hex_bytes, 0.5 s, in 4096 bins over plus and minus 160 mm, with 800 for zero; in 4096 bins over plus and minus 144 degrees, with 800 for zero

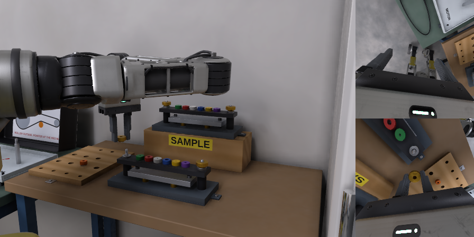R -166 246 908, 0 100 1, -81 0 -59, 29. L -671 103 791, 0 100 0, 93 0 35, 110. Base. Camera 347, 0 21 98, 100 0 0

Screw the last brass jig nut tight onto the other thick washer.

A3D8798288038027DCFEE800800800800800800000800800800
